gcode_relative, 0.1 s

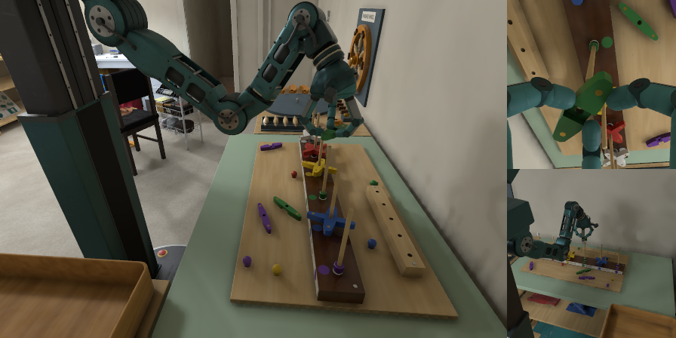R 584 -87 218, 6 3 -100, -76 65 -3, 31, tips 0 -25 136, 20 12 136, -20 11 136. Base. Camera 476 -694 476, -10 85 -51, 99 11 -1

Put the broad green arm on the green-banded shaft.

G91 G1 X-1.6 Y-2.5 Z-3.6 A0.1 B0.1 C-0.3 S15.7
